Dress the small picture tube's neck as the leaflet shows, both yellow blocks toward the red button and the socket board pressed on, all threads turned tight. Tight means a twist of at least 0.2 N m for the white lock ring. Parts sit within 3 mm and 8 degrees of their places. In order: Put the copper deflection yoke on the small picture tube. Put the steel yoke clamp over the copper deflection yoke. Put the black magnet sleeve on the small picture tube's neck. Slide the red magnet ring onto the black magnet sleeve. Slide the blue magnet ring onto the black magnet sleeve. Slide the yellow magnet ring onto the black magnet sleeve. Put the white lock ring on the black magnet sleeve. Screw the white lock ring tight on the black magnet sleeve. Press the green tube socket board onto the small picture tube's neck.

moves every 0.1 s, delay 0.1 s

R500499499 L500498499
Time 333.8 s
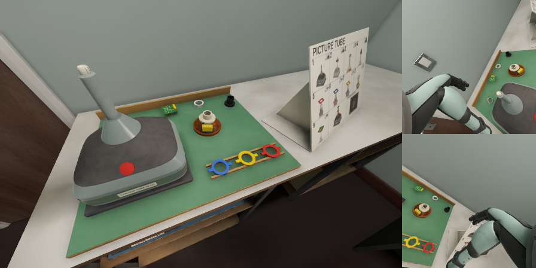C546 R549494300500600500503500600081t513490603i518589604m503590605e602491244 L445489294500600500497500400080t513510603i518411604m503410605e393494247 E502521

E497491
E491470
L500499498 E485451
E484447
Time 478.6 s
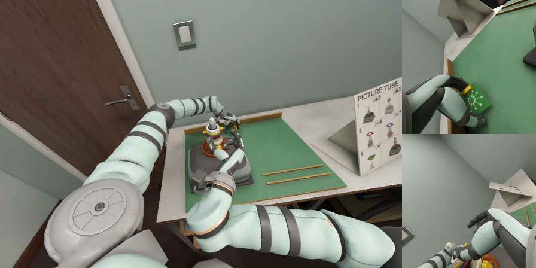C541 R504563319472488595596501528032t513509604i513570605m505537563e562574254 L523624396499600501402499481056t512495605i520424606m505429605e457555340 E544532

Li500500499m500495500
R501498495 L500494498t501501500i500501500
R502497490e504499499 L500488498
R502497490e504497500 L500481498
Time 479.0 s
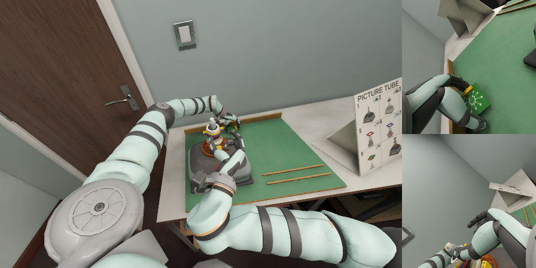C541 R504563318472488595596501528032t513509604i513570605m505537563e563574253 L523623396499600500402499481065t512500605i520422605m505422605e457554340 E544532

R500499496500501499500e501495502 L500473498
R499501502e499491504 L500475498499500499500
R498499506e498488504 L500484498
R498498506e498490503
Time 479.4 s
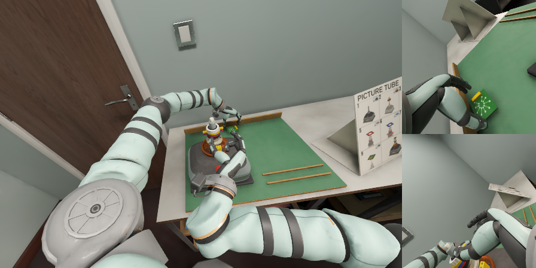C541 R504563317473488595596500528032t513509604i513570605m505537563e563572254 L523614396500600500402500481065t513500605i520422605m505422605e455549340 E544532

Re499494502 L500501499
L500504498
hold
hold
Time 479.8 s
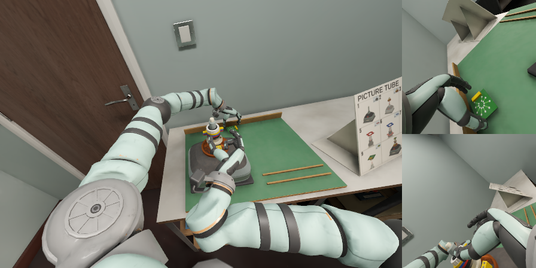C541 R504563319473488595596500528032t513509604i513570605m505537563e562570255 L523615396500600500402500481065t513500605i520422605m505422605e455549340 E544532

L500498498
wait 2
L502505498500501500500
L504511499500502500500
L503513499
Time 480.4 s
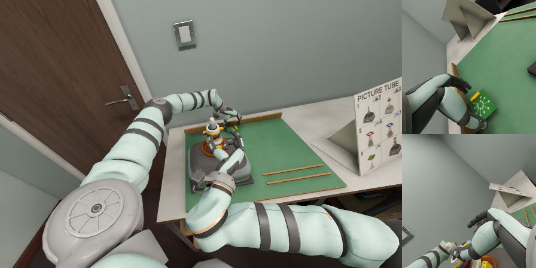C541 R504563319473488595596500528032t513509604i513570605m505537563e563570255 L524617396500600499402500482065t513500605i520422605m505422605e456551340 E544532

L501513498
L499511498
L500507498
L500503498
